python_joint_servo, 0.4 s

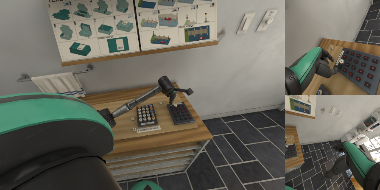R joints 130 29 -71 89 -96 106 -122, 482 -73 1281, 0 0 -100, 100 0 0, 96, tips 15 -12 123, 21 106 124, 4 106 125, -13 107 122, -28 104 102. L joints 31 37 -23 107 20 -82 41, 557 256 831, 1 0 -100, -97 -23 -1, 13, tips 15 -27 124, 15 -67 125, 6 -43 74, -10 -41 66, -21 -39 60. Torso joints 225. Base. Head 43 34. Camera 129 60 1284, 51 56 -65, 67 -73 -10
right.servo_j([2.262, 0.510, -1.232, 1.551, -1.671, 1.855, -2.130])
right.gripper.move(0.096)
right.move_thumb(0.015, -0.012, 0.123)
right.move_index(0.021, 0.106, 0.124)
right.move_middle(0.004, 0.106, 0.125)
right.move_ring(-0.013, 0.107, 0.122)
right.move_little(-0.028, 0.104, 0.102)
left.servo_j([0.540, 0.653, -0.401, 1.875, 0.354, -1.435, 0.718])
left.gripper.move(0.013)
left.move_thumb(0.015, -0.027, 0.124)
left.move_index(0.015, -0.067, 0.125)
left.move_middle(0.006, -0.043, 0.074)
left.move_ring(-0.010, -0.041, 0.066)
left.move_little(-0.021, -0.039, 0.060)
torso.move(0.225)
base.move(0.000, 0.000, 0.000)
head.move(0.750, 0.601)

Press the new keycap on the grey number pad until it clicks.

right.servo_j([2.261, 0.511, -1.233, 1.552, -1.671, 1.855, -2.130])
left.servo_j([0.536, 0.626, -0.430, 1.873, 0.317, -1.435, 0.742])
left.gripper.move(0.012)
left.move_thumb(0.014, -0.027, 0.124)
